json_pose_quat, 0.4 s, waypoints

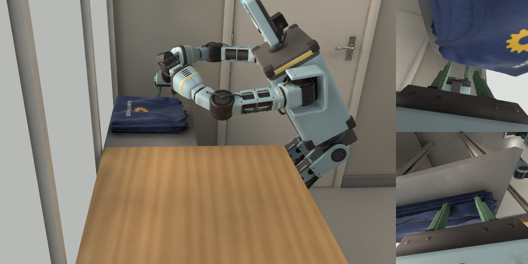R 638 -147 50, -2 42 -91, -100 -4 0, 60. L 633 -54 139, 8 -63 -77, 100 7 4, 54. Base. Camera 610 1840 874, -6 -89 -45, -100 5 3
{"right": {"position": [0.638, -0.147, 0.050], "rotation": [0.147, -0.703, 0.679, 0.153], "gripper": 0.060}, "left": {"position": [0.633, -0.054, 0.139], "rotation": [0.260, 0.647, 0.684, -0.213], "gripper": 0.054}, "base": [0.000, 0.000, 0.000]}

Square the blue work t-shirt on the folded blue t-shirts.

{"right": {"position": [0.639, -0.147, 0.049]}, "left": {"position": [0.636, -0.087, 0.109], "rotation": [0.272, 0.643, 0.665, -0.266]}}
